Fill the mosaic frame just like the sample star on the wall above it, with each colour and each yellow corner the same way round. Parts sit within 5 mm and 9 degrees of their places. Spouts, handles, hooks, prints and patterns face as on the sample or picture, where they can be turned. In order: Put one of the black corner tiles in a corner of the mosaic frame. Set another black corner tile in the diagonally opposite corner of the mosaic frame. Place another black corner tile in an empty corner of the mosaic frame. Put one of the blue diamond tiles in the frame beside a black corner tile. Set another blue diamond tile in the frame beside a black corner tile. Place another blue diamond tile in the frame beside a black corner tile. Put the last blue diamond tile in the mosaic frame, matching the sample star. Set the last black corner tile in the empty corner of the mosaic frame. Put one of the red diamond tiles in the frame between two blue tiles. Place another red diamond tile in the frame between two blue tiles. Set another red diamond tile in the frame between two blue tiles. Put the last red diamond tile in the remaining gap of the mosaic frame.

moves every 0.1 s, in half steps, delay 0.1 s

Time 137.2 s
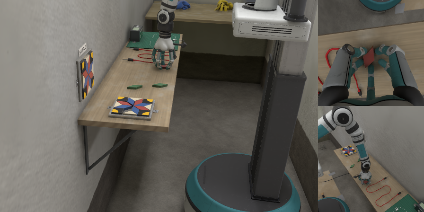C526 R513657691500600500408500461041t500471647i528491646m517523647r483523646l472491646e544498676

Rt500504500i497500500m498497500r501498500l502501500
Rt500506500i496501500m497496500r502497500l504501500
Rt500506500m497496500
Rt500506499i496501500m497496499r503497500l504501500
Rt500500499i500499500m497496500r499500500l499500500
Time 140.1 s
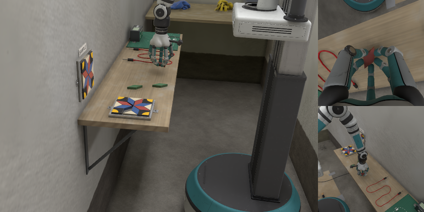C526 R507647671500600501401500483027t500475646i523493645m509513646r486520645l474491646e544490661

R469498380498540501500
R469498382498540501500
R469498382498540501500
R468498382498540501500
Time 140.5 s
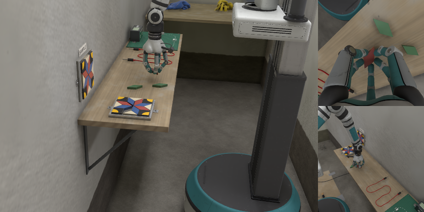C526 R500647645500600501401500513026t500476646i523493645m509513646r486520646l474492646e541491644

R468498382498540501500
R468498382498540501500
R469498382499540502500
R468498382499538502500
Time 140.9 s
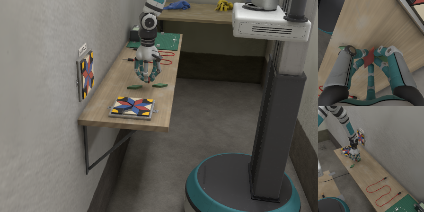C526 R492647619500600500409500541026t500476646i523493645m509513646r486520646l474492646e540495629

R469498382498538501500
R468498382498540501500
R468498382498540501500
R469500382498540501500
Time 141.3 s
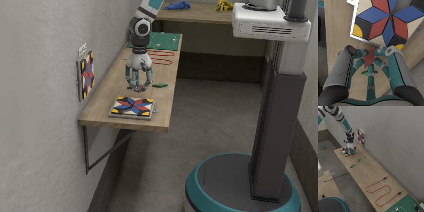C526 R485647593500600501425499566026t500476646i523493645m509513646r486520646l474492646e540501615

R472504390498538501500
R475508401500532500500
R479508423500526500500
R486510450499518502500m498497499
